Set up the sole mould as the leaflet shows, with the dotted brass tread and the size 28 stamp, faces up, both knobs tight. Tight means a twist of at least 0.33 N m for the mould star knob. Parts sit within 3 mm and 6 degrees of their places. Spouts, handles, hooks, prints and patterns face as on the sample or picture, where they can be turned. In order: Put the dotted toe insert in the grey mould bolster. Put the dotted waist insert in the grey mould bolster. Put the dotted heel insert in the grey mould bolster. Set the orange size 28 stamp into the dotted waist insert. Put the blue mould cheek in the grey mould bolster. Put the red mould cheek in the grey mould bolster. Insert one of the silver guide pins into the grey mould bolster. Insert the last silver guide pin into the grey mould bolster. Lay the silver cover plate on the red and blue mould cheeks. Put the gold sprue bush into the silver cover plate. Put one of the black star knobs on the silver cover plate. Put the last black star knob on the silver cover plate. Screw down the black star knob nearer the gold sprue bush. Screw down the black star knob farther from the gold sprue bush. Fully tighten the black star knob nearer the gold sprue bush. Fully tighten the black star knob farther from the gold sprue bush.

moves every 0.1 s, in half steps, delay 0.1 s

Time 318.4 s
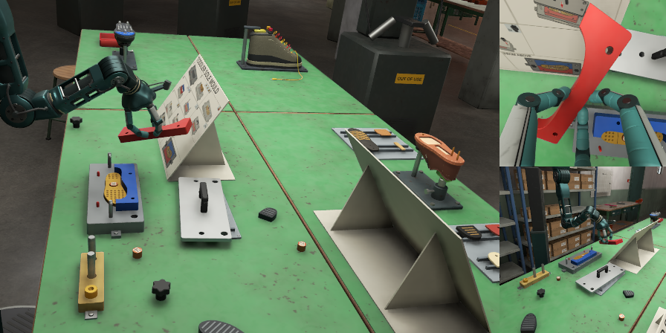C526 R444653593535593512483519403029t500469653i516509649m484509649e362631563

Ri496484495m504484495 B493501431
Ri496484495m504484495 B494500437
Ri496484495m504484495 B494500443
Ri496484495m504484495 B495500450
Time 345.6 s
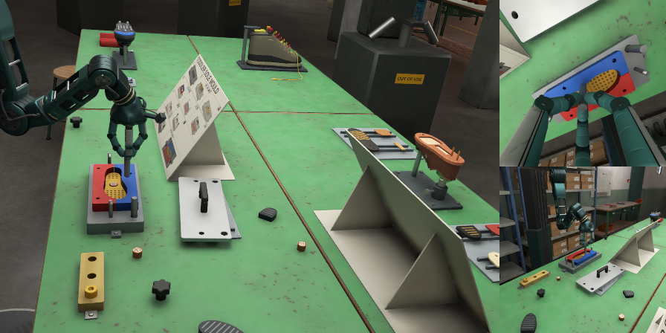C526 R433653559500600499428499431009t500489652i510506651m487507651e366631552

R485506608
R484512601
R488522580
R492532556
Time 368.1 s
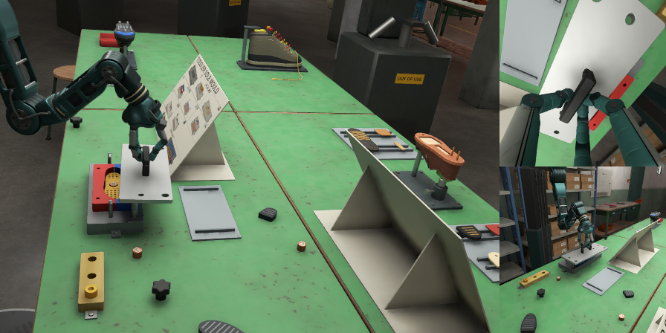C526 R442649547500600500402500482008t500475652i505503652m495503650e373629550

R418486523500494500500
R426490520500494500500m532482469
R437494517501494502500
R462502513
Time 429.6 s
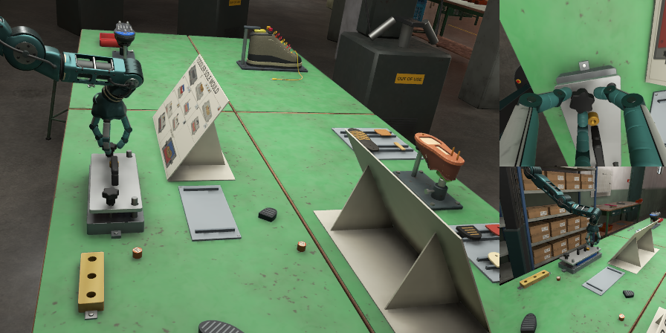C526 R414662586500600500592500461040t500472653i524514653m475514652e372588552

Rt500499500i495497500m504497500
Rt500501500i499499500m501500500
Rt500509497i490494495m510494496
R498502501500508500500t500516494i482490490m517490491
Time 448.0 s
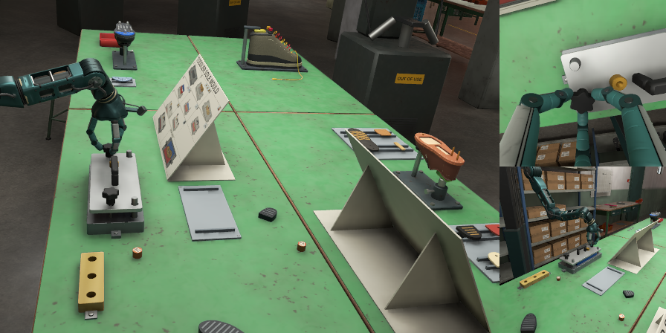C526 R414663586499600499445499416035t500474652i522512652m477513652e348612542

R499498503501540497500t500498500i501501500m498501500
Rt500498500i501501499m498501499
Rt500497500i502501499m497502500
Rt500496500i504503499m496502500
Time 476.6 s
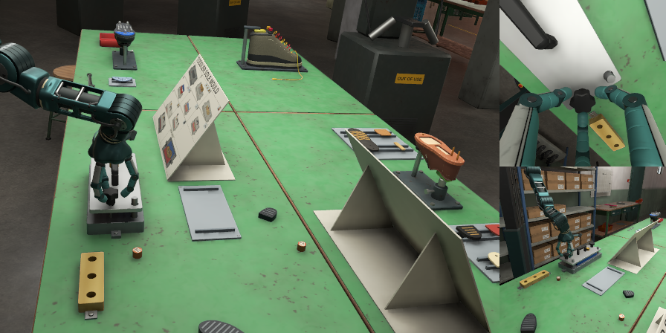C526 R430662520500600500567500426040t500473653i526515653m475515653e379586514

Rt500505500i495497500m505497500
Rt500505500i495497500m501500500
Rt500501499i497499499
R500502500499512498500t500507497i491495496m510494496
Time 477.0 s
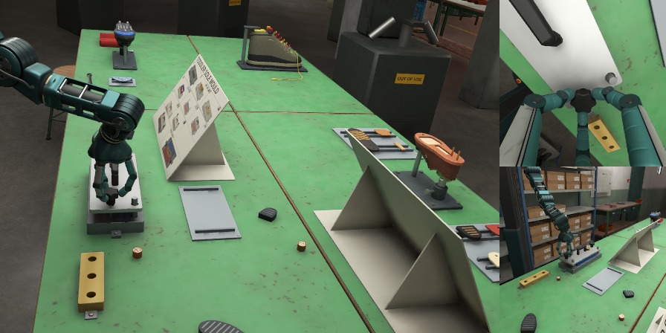C526 R430662520500600500568500427034t500476653i522513653m477514653e380585514

R500502500499548498500t500514493i482490490m520489490
R500500500500580500500t500517492i480489489m523487488
R500500500500596500500t500518492i478488488m524486487
R499500498500598500500t500520491i476486486m526485485
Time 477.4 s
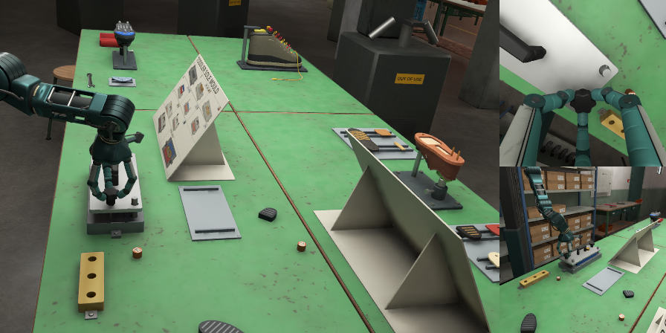C526 R431662520500600499534499406031t500477652i520512652m478513652e373594513

R497498499500598500500t500521490i474485485m528484484
R498498501500598500500
R498498501500598500500m527484484
R496498502499598498500
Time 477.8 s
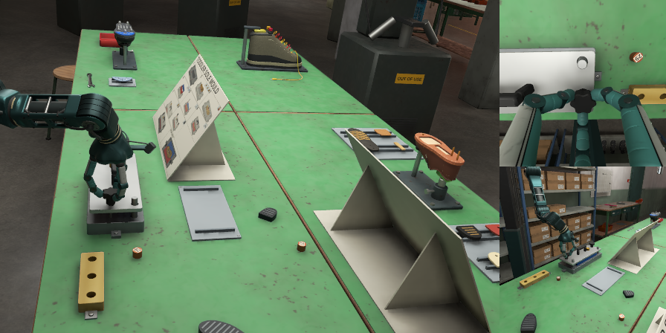C526 R431662520499600500462499407030t500478652i520512652m478513652e361606514

R496498502499598498500
R496498502500598500500t500514494i483490491m518489491
R496498502500598500500t500503499i496497499m505497499
R497498503499584498500t500499500i501500500m499500500
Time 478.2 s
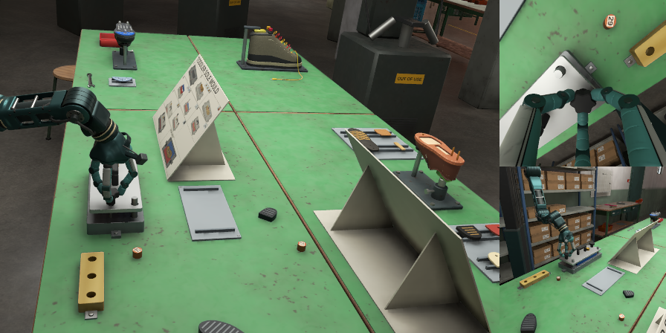C526 R431662520499600500410499455031t500477652i521512652m478513652e351613518

R497498503499548498500t500499500i501501500m499501500
Rt500498499i501501499m498501499
R498502501498502501500t500498499i501500499
Rt500493500i505503500m494503500
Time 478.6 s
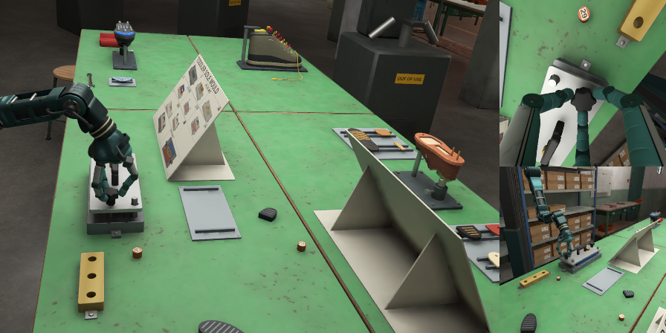C526 R431662520501600501401501484036t500474652i524514653m477513652e348614520

R500500500t500493500i506503499
Ri505503500
R500500500500494500500i502501500
R499500498499462503500
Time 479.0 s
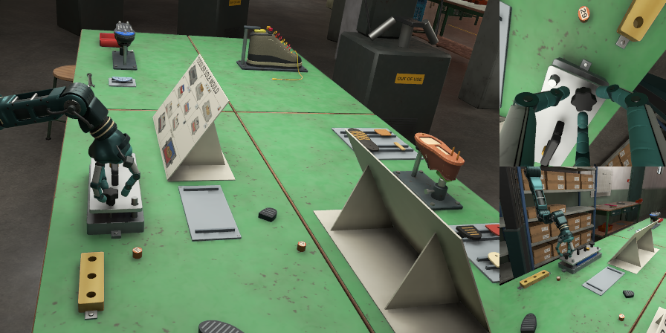C526 R431662520500600500401500484049t500467652i529517652m472516653e348614521

R499500498499426503500t500500501
R500500500500406500500
R502500499502402499500
R502500499502402499500
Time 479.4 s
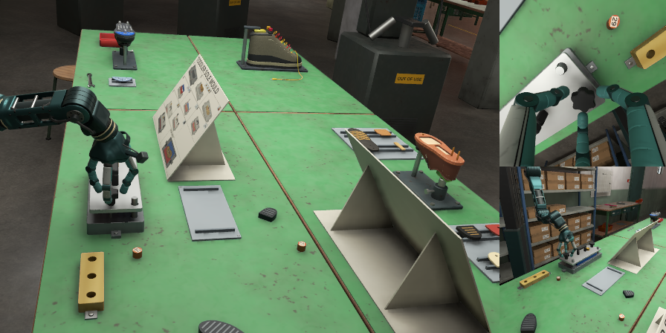C526 R430662520499600499424499435049t500467653i529517652m471517653e351613518

R502500499500404500500
R500500500500404500500
R500498500500404500500
R502498499500404500500
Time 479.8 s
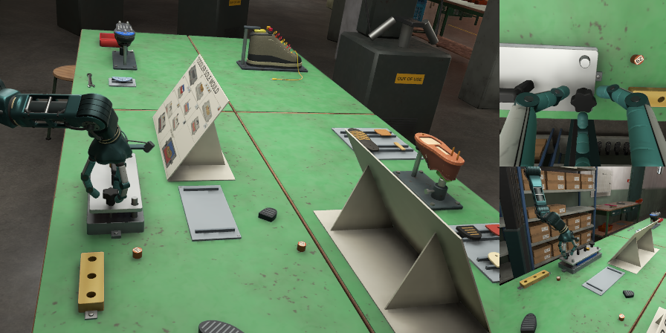C526 R430662520500600499485499401049t500467653i529517652m471517653e361605514

R502500499500404500500t500504500i498499500m503498500
R501500502500404500500t500506500i496498500m505497500
R501498502501410502500t500506500
R499498503501442502500t500506500i496498500m505497500
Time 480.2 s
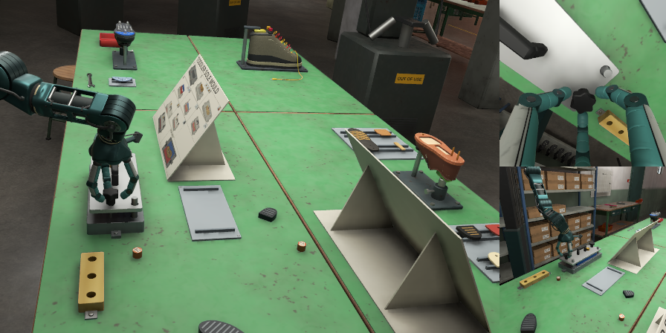C526 R430662520500600499553499415042t500472653i527515652m474515653e374593514

R498500501t500506500i496498500m505497500
Rt500506500i496498500m501500500
Rt500501499i496498500
Ri496498500
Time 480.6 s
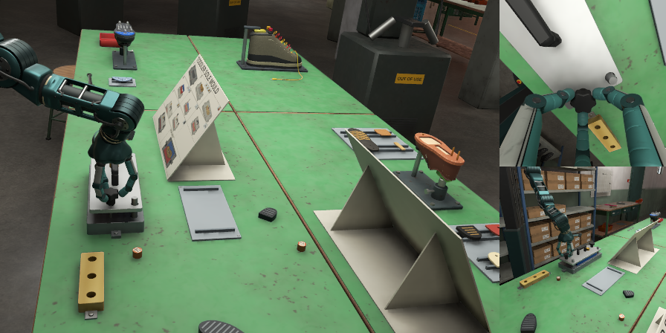C526 R430662520500600500567500425035t500476653i523513652m477514653e379586514

R500500500500506500500t500507497i495497498m507496497
R500500500500540500500t500515494i486492493m517490492
R500502500500576500500t500519493i482489490m522487489
R499500498499594498500t500518492i481489490m522487489
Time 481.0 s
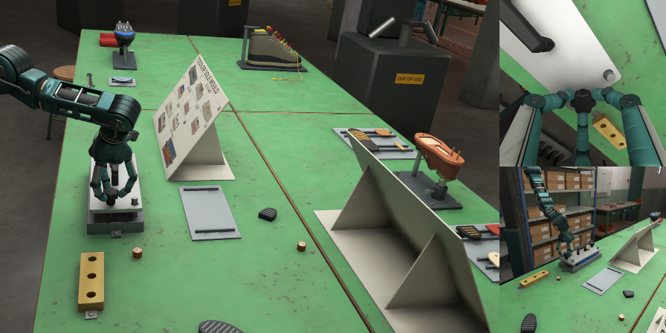C526 R431662520500600500543500410031t500478652i521512652m478513652e374593513

R499500498499596498500t500520491i479488488m524486487
R499500498500598500500t500522490i476486486m526485485
R497500499500598500500t500523489i475486485m527484484
R497500499500596500500
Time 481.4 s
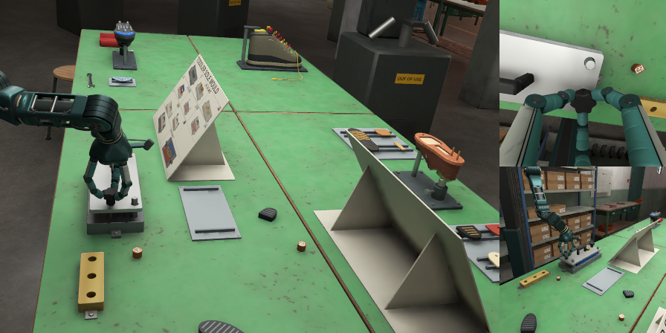C526 R431662520499600500482499402031t500478652i521512652m478513652e364603513

R497498499499596498500
R496500500499598498500
R496500502500598500500t500517492i481489489m521488489
R496498502500596500500t500506498i493496497m507496497
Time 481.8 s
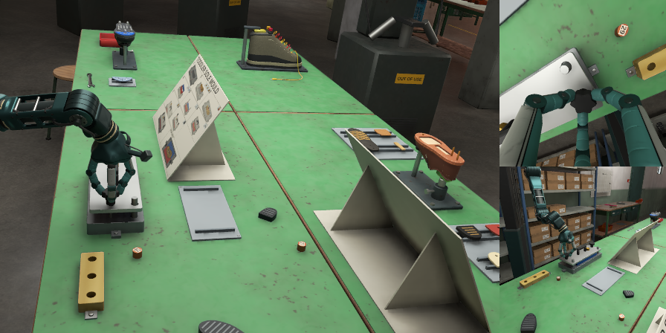C526 R431662520500600500422500437030t500478652i521512652m478513652e353611516

R496498502498590501500t500499500i501500500m499500500
R497498503497558499500t500499500m499501500
Rt500499500i501501500m498501500
Rt500498500i501501500m498501500
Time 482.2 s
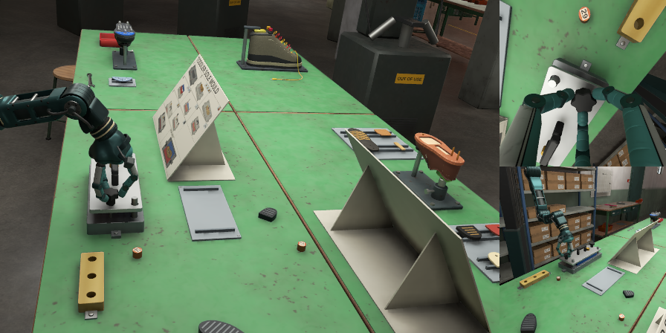C526 R431662520500600500401500484035t500476653i523513652m477513652e348614520

Rt500494499i504502499m495503500
Rt500490499i506504500m495503500
R500502500500500500500t500493500i506504500
Ri503502500m498501500
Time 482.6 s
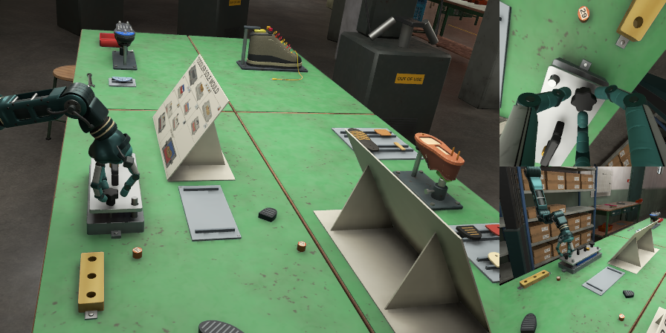C526 R431662520500600500401500484049t500467652i529516652m472516652e348614521

R499500498500480500500
R499500498498440501500i499499500
R499500498500412500500
R500500500501404502500
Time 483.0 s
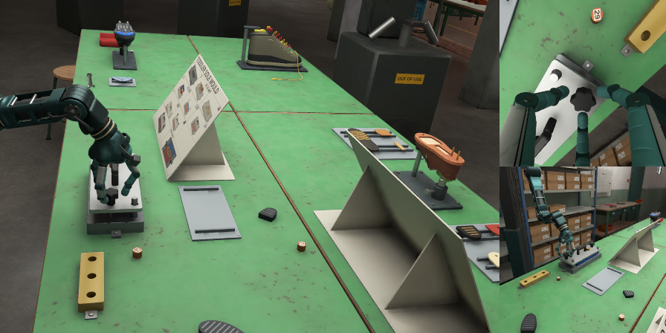C526 R430663520500600499410499457050t500466653i529517652m471517652e349614519

R502498499500402500500
R502498499500402500500
R502500499502402499500
R502500499502402499500
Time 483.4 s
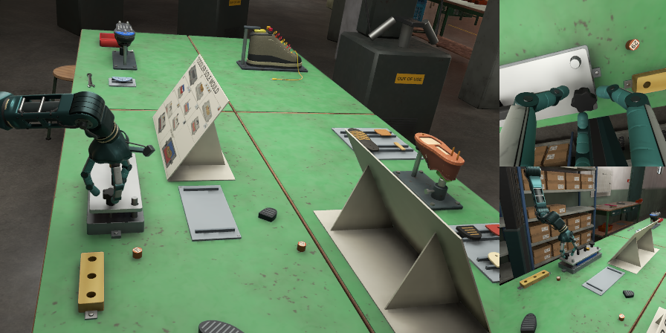C526 R430662520500600499460499408050t500466653i529517652m471517652e357609515

R502498499500402500500
R500498500500404500500
R501500502500404500500t500506500i496498500m504498500
R501500502500402500500
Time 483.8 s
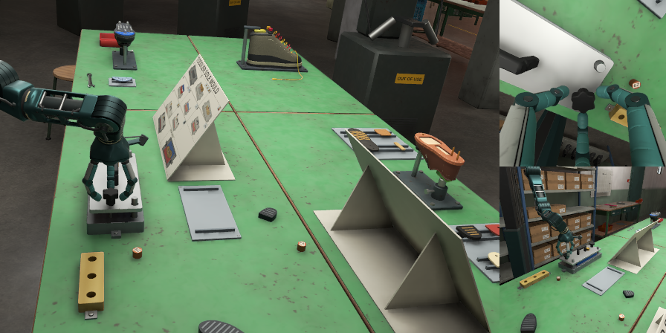C526 R430662520500600500530500405049t500467653i529516652m471517652e369598513

R501498502500424500500t500506500i496498500m504498500
R498500501500462500500t500506500i496498500m504497500
Rt500506500i496498500m504498500
Rt500506500i496498500m504498500
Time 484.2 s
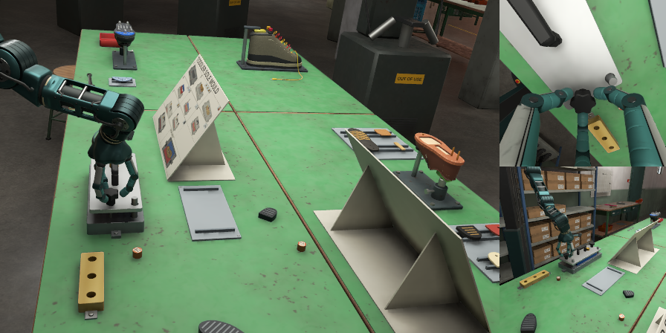C526 R430663520501600500568500427037t500475653i524514652m476514653e379587514

Rt500501500i496498500m500500499
Rt500505498i496498498m505497498
R502500499498522501500t500513494i486492493m515491493
R502500499498560501500t500518492i481489490m521488490
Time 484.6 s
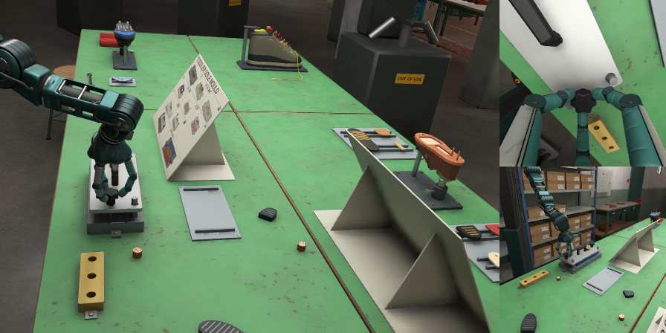C526 R430662520500600500567500426033t500477653i522513652m477513652e379587514

R502500499500588500500
R500498500502598499500t500518492i480489490m522487489
R499498498502598499500t500520490i478487488m524486487
R499498498500598500500t500522489i475486486m526485485
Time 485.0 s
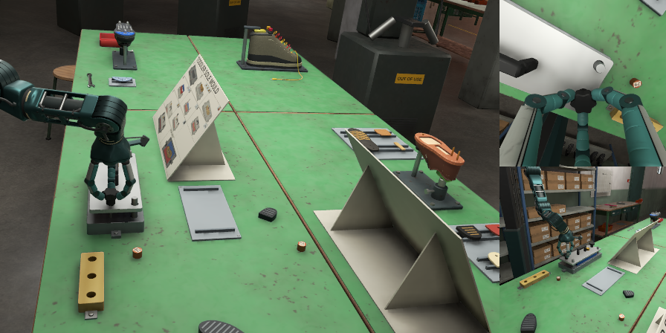C526 R431663520500600500510500401031t500478652i521512652m478513652e369598513

R498498501499598498500
R498498501499598498500
R497498499500598500500
R496498502500598500500
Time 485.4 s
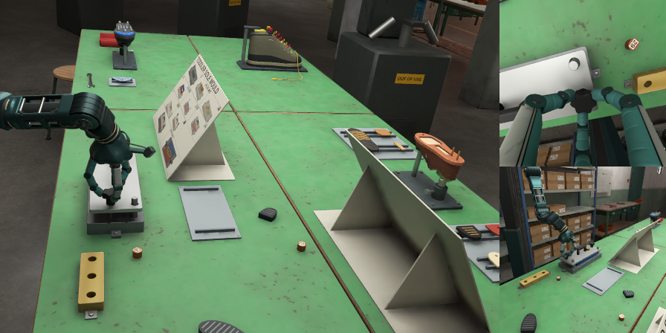C526 R431663520499600500442500419030t500478652i521512652m478512652e357609515

R496498502499598498500t500512495i487492494m514492494
R496498502499596498500t500501500i499500500m500500501
R496498502500576500500t500499500i501500500m499500500
R497498503500538500500t500499500i501501500m499501500
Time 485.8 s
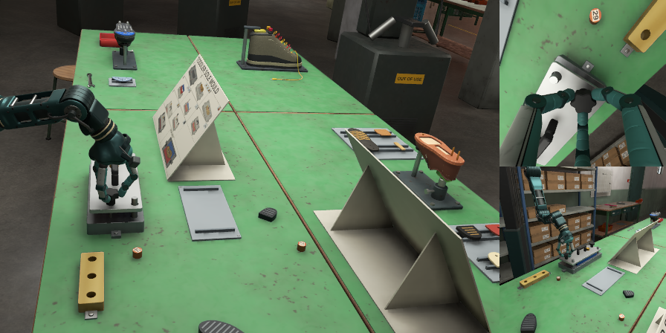C526 R431663520500600501403500475033t500477653i522513652m478513653e349614519

R497500503498510501500t500499499i501501499m498501499
Rt500498499i501501499
Rt500491499i506503499m494504500
Rt500491499i507504500m495503500
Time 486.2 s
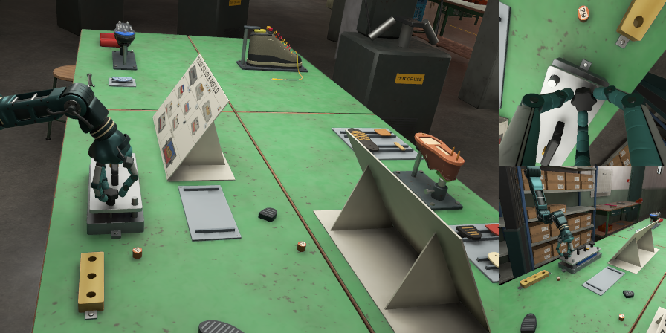C526 R431662520500600500401500485038t500474652i525514652m476514652e348614521

Rt500494500i505503500
R499500498500490500500i501501500
R499500498500456500500i499499501
R500500500500422500500
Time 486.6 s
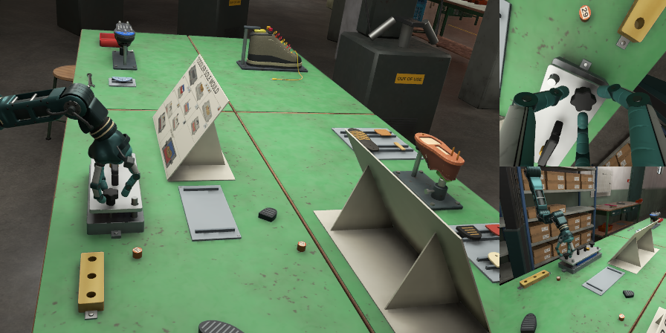C526 R430662520500600500402500478050t500467652i530517652m471517652e348614520

R502500499500406500500
R502500499500402500500
R502500499500402500500
R502500499500402500500
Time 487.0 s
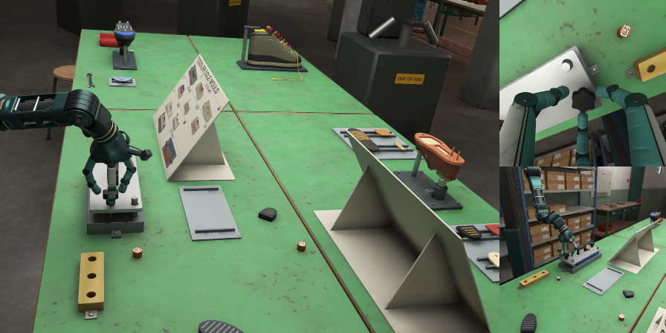C526 R430663520500600499438499421050t500467652i529517653m471517652e353611516

R502498499500402500500
R500498500500402500500
R500500500500404500500
R500500500501404502500t500503500i497498499m502499500
